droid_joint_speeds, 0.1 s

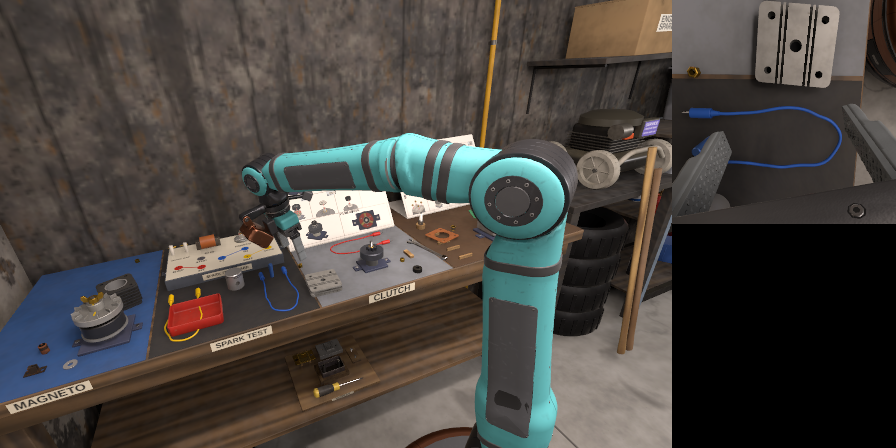R joints -43 0 100 -12 84 -70, 518 359 141, 9 -20 -98, -91 -42 0, 86. Base. Camera -311 360 583, 90 -13 -42, -18 -98 -6

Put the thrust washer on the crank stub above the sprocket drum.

[-0.49, 0.14, -0.09, -0.22, -0.11, -0.46, 0.22, 0.000, 0.000, 0.00]
